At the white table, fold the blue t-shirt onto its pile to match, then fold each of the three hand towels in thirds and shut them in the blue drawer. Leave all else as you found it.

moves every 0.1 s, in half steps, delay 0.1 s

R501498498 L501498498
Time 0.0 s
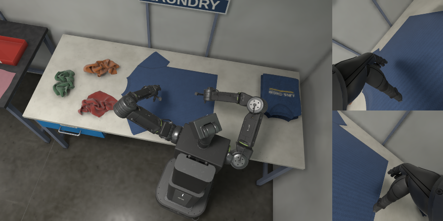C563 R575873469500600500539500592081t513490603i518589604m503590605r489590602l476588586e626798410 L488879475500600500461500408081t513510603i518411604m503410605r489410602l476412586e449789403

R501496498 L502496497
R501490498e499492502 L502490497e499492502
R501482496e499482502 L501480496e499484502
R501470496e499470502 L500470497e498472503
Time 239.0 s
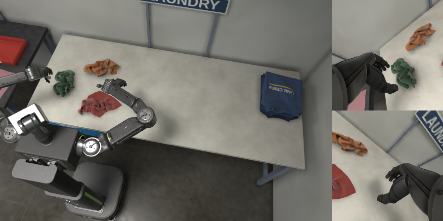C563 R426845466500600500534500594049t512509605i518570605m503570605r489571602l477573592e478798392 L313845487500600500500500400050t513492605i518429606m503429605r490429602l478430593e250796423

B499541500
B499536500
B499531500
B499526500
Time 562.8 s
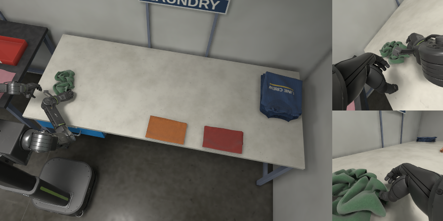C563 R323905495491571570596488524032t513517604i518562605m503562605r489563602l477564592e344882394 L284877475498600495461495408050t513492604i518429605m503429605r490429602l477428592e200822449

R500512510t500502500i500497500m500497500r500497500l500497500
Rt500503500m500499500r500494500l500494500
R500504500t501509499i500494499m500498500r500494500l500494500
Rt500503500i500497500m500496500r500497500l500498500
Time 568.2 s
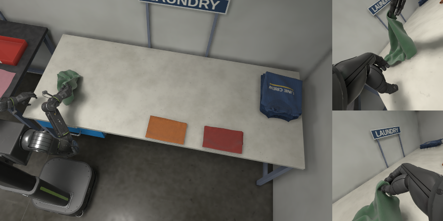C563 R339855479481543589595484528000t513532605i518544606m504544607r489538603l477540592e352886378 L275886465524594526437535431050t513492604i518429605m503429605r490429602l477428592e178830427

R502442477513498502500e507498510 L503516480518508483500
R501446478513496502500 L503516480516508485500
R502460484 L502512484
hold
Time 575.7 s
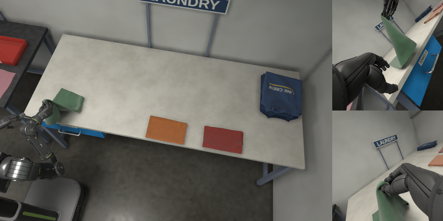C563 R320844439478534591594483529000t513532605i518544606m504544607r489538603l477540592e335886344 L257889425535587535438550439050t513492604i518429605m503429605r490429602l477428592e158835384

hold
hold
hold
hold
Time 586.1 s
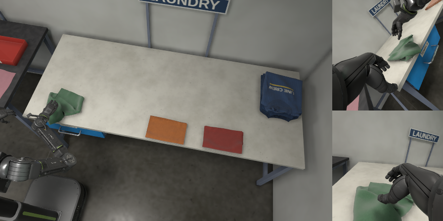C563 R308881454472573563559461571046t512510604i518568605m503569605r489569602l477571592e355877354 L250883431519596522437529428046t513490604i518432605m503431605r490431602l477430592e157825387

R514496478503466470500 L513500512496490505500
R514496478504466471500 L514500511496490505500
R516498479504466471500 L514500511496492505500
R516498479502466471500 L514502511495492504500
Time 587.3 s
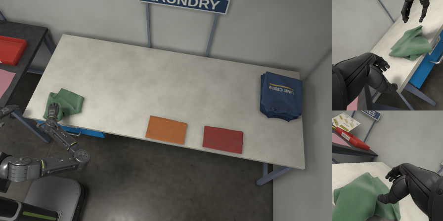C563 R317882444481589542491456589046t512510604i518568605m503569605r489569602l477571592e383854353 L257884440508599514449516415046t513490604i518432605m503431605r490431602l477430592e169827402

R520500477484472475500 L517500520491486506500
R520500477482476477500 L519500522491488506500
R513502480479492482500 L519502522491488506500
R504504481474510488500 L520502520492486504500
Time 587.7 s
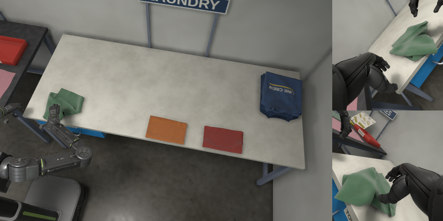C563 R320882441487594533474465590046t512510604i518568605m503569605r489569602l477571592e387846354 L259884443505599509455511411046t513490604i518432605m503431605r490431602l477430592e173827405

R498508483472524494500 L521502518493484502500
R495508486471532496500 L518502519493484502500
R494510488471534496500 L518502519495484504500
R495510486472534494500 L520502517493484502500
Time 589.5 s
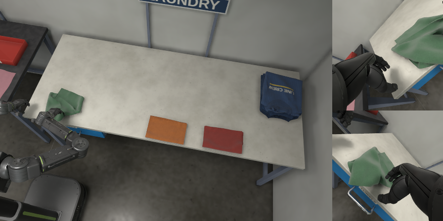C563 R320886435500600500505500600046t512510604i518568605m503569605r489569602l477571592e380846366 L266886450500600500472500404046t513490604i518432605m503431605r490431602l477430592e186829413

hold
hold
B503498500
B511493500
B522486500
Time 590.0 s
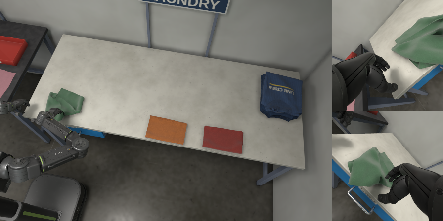C563 R320885435500600500505500600046t512510604i518568605m503569605r489569602l477571592e381846367 L267886451500600500472500404046t513490604i518432605m503431605r490431602l477430592e186829413

B533478499
R506504505 B542472499
B549468499
B552466499
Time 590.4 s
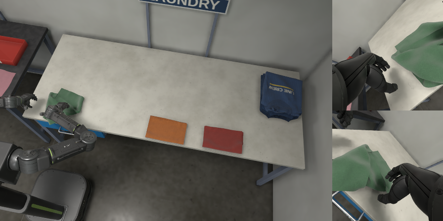C563 R333886448500600500505500600046t512510604i518568605m503569605r489569602l477571592e391846377 L279886463500600500472500404046t513490604i518432605m503431605r490431602l477430592e197829424

B552465499
B549467499
B544471499
B536477499
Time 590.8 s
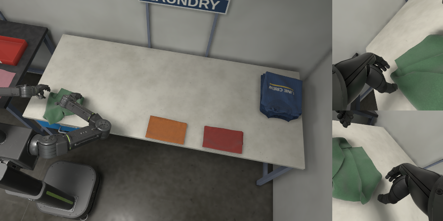C563 R351886466500600500505500600046t512510604i518568605m503569605r489569602l477571592e409846395 L298886482500600500472500404046t513490604i518432605m503431605r490431602l477430592e215829442

B526484500
B514491500
hold
hold
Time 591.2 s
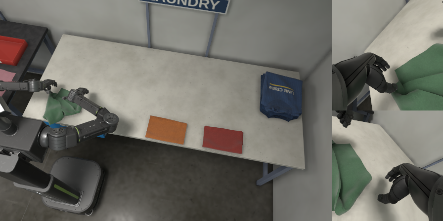C563 R359886474500600500505500600046t512510604i518568605m503569605r489569602l477571592e419846405 L305886490500600500472500404046t513490604i518432605m503431605r490431602l477430592e224829453

hold
hold
hold
R502500501
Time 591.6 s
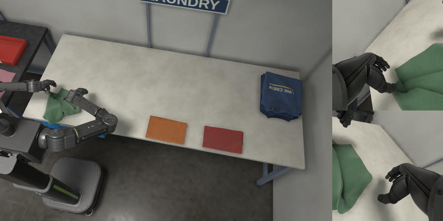C563 R358886474500600500505500600046t512510604i518568605m503569605r489569602l477571592e418846405 L305886489500600500472500404046t513490604i518432605m503431605r490431602l477430592e224829452

hold
hold
hold
hold
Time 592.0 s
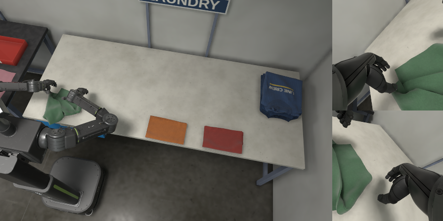C563 R358886474500600500505500600046t512510604i518568605m503569605r489569602l477571592e418846405 L305886489500600500472500404046t513490604i518432605m503431605r490431602l477430592e224829453

R500500500500498500500t500501500i500499500r500499500 L500500500l500499499
R496508505500486500500m500499500l500499500 L504508505500504500500m500501500r500501500l500500499
R492516511500472500500t500502500i500498500m500498500r500498500l500498500 L509516512500510500500t500499500l500501500
R488522519500460500500t501506500i500497500m500499500 L514524515500514500500t500494500i500503500m500501500r500501500
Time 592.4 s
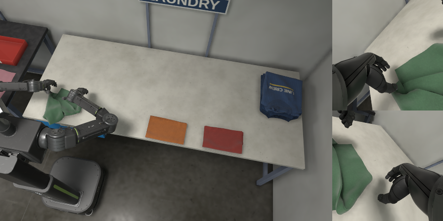C563 R358886474500600500502500600045t512511604i518568605m503569605r489568602l477570592e418846405 L305886490500600500471500404046t513490604i518432605m503432605r490431602l477430591e224829453

R489526522502456501500t500502500i500498500m500498500r500498500 L514528518500516500500t500498500i500502500m500501500r500501500l500501500
R488526523502454501500t500504500i500498500l500499500 L516528519500516500500t500495500i500503500m500502500r500501500
R489526522502454501500t501510499i500495500m500496500r500498500l500498500 L514528521500516500500t500501500i500501500m500501500r500501500l500501500
R486526522502452501500t500501500i500499500m500499500 L513528520501516498500m500501500r500501500
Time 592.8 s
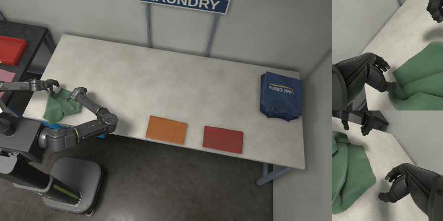C563 R356891478500600499478501598038t513515604i518565605m503566605r489566602l477568592e419846405 L308891493500600500463500407039t513486604i518434605m503433605r490432602l477431592e226831453

R487526520500452500500t500505500i500496500m500498500r500498500l500498500 L513530520501516498500m500501500r500502500l500501500
R486528522500452500500t499496500i500501500 L514530518501516498500r500501500
R487528520502454501500t500497500 L514532518500514500500
R490536517502456501500 L510540513500510500500
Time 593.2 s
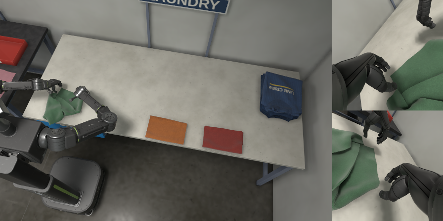C563 R354895481500600499453501588033t513518604i518562605m503564605r489564602l477566592e418845407 L310896496500600500455500411040t513487604i518434605m503434605r490434602l477432592e228832454

R491546508502458501500 L505552506
R492556504502460501500e485504516 L502560501e517526498
R493556500503462500500 L498562499
R496540499503472500500 L500544497
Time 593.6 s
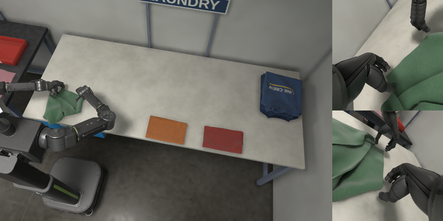C563 R352903483500600499434500575035t513516604i518563605m503564605r489564602l477566592e415845410 L311904498500600499452499412040t512487604i518434605m503434605r490434602l477432592e231836454

L500526497
R498508499
hold
hold
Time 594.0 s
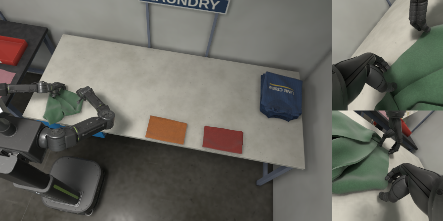C563 R352907483500600500427500568035t513516604i518563605m503564605r489564602l477566592e414846411 L311909498500600500452500412040t513487604i518434605m503434605r490434602l477432592e232838453

hold
R500504497 L500502497
R500508497 L500506497
R500512497 L500510497
R500514497 L500510497
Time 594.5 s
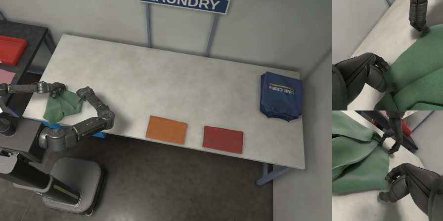C563 R352908483500600500427500568035t513516604i518563605m503564605r489564602l477566592e414846411 L311910498500600500452500412040t513487604i518434605m503434605r490434602l477432592e232839453

R500514497 L500512497
R500514497 L498510499
R500514497 L498512499
R498514499 L498512499
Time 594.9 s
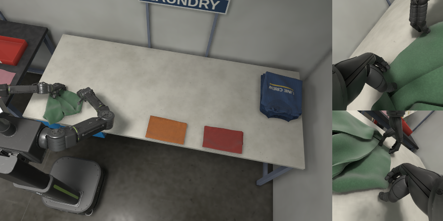C563 R352910483500600500427500568035t513516604i518563605m503564605r489564602l477566592e413847411 L311911498500600500452500412040t512488604i518435605m503434605r490434602l477432592e233840453

Lt500499500
hold
hold
R497504500498500499500t500501500i500499500m500498500r500498500l500498500 Lt500497500i500501500m500502500r500502500l500502500
Rt500506500i500497500m500499500r500494500l500494500 Lt501489499i500505500r500506500l500506500
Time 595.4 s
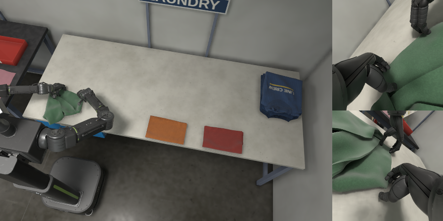C563 R352912483500600501427499568035t513516604i518563605m503563605r489564602l477566592e413848411 L311911498500600500452500412040t512488604i518435605m503435605r490434602l477432592e233840453

R496504502t500501500i500499500m500498500r500497500l500499500 Lt502478495i500511498m500505499
Rt500503500i500499500r500495500l500495500 Lt503470491i500516496m500508498r500505500l500505500
R497504500t501512497i500494499m500496499 Lt502475491i500515496m500509498r500505500l500505500
R497502500t500504501i500497501m500496501r500496500 Lt501486495i500511498m500507500r500506500l500505500
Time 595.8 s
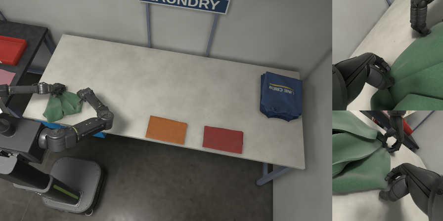C563 R351912484500600500427500568030t513518604i517561605m503561605r489560602l477562592e412848412 L311912498500600500452500412014t514468600i518444603m504440603r490439602l477438592e233840453

R497502500t500501501i500497501l500498500 Li499510498m500506500r500506500l500505500
R497502500t499500502i500497501m500496501r500497500l500497500 Lt501490497i499511498m500506500r500505500l500505500
R499504502t500501500i500499500m500499500r500497500l500496500 Lm500506499r500504500l500505500
R499504502t501514496i500493498m500495498r500496500l500495500 Lt501489496i500512497m500506499r500504500l500504500
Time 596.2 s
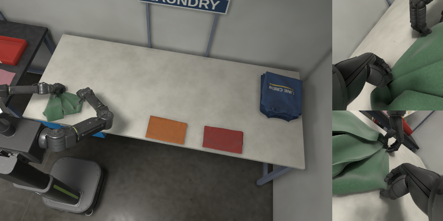C563 R351911484500600500427500568022t513523605i517557605m503557606r489555602l477558592e412848412 L311912498501600500452501412004t515463600i517447604m504446604r490446602l477444592e233840453

R499504502t502525490i500487496m500492497r500496500l500495500 Lm500506499r500504500l500503500
R496504502t503528487i500484495m501491497 Lt501488495i500513496m500506499l500503500
Rt502518491 Lt501486493i499514495m500507498r500503500
R497502500m500496499r500498500 Lt501485493i499515495l500502500
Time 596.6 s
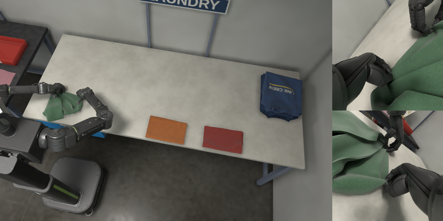C563 R351912485500600500427500568001t514538600i518552604m503551603r489551602l477552592e411848412 L311912498501600500452501412003t515463601i518448605m503448604r490451602l477449592e233840453

R497502500i499487496m500496499l500499500 Lt501484492m500507498
R496502502m500495499r500498500l500498500 Ll500501500
Rt502516492i499486495r500498500 Lt502483491i500516494m501507498r500501500l500502500
Rt502517492i499485495m500495498l500498500 Lt502482491r500502500
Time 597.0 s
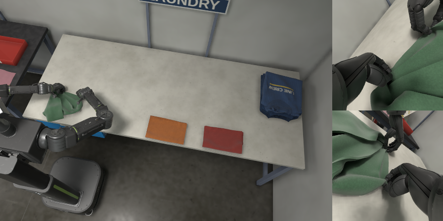C563 R350912485500600500427500568000t514538600i518552605m504549604r489549602l477551592e411848413 L311912498501600500452501412001t514463601i517448605m503450604r490453602l477451592e233840453

Rm500495498r500498500 Li500517494
Lm500507497
R498504499t502518490i498484494m500495498l500499500 Ll500501500
Rr500499500 Lr500501500
Rl500499500
hold
Rl500499500
hold
R498500499 L498506496i500517493
R498494499 L500500497t502481490
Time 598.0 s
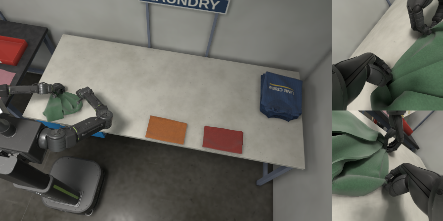C563 R350911485500600500427500568000t514538601i519552605m503547603r489546603l477547592e410848413 L311911498501600500452501412001t514463601i516448605m503451604r490455603l477454592e233840453

R498488499 L500494497
R498482499 L502488497
R500478497t502519490m501496499r500499500 L502482497
R500478497i498483494 L502478497
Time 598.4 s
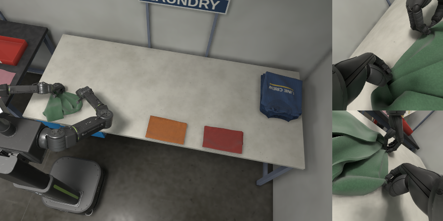C563 R350910485500600500427500568000t514538601i519552605m503547603r489546603l477547592e411848413 L311911498500600500452500412000t514463601i516449605m503451604r490455603l477454592e233840453

R500476497500502500500m500496499 L502476497
R500476497500506500500t502519490l500499500 L502476494
R501474498500510500500i499482493m500496498r500499500 L502476494
R501474498500512500500t503520489i500482493l500499500 L501474496
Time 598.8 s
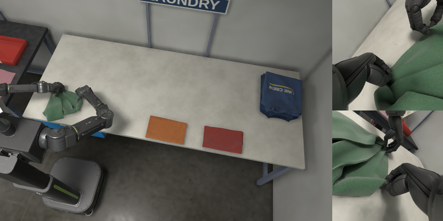C563 R350907485500600500428500569000t513539601i517552606m503545603r489545603l477547592e412846413 L312907498500600500452500412000t514463601i516449605m503451604r490455603l477454592e233838453

R498474499500512500500 L501474496
R498474499500512500500 L501474496
R498474499500512500500l500499500 L501474496e498480506
R500474497500512500500r500499500 L501474496e498480506
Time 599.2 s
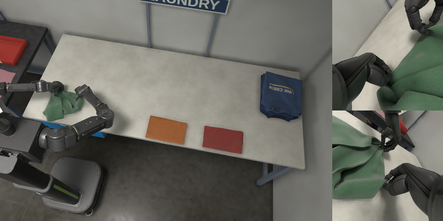C563 R350903485500600500432500573000t514540601i519552606m504542602r489544603l477546592e413845413 L312904497500600500452500412000t514463601i516449605m503451604r490455603l477454592e232837454

R500474497500512500500 L500474493
R500474497500512500500 L499474494
R500478497500510500500 L499478494
hold
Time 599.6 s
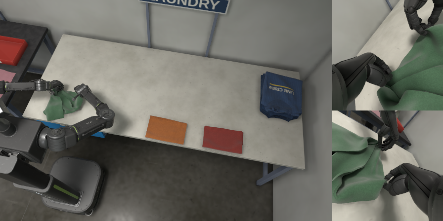C563 R350899485500600500437500578000t514540601i520552606m504542602r489543603l477545592e414844412 L312900497500600500452500412000t514463601i516449605m503451604r490455603l477454592e231834454

R500494497500504500500
hold
R498498499
hold
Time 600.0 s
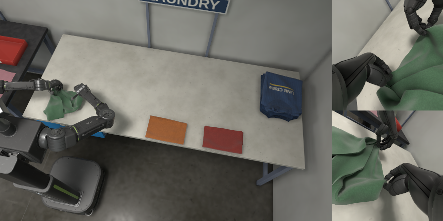C563 R350897485500600500440500580000t514540601i520552606m504542602r489543603l477545592e414844412 L312898496500600500452500412000t514463601i516449605m503451604r490455603l477454592e231833454

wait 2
R501480496500502500500 L499478494
R500460493500506500500 L499458492
R499444492500508500500 L498440489
R499436492500508500500e511472506 L500436487
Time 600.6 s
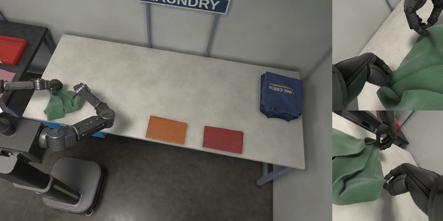C563 R350894485500600500441500581000t514540601i520552606m504542602r489543603l477545592e415843412 L312894496500600500452500412000t514463601i516449605m503451604r490455603l477454592e229831454

R499436492500508500500 L501434486
R499436492500510500500 L500434487
R499436492500510500500 L500432487
R499436492500510500500m500499500 L500432487
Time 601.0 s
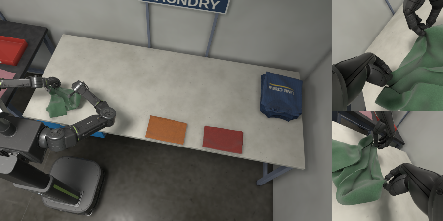C563 R350884484500600500446500584000t514540601i520552606m504542602r489543603l477545592e417838413 L312884494500600500452500412000t514463601i516449605m503451604r490455603l477454592e228826455

R498434493500508500500 L498432489e495464504
R499434494500506500500i497481493 L497432490502500501500e495464504
R500432497502506501500 L499430492503500500500e493464502
R500432497502506501500t503519490m500499500 L499432492e492466501
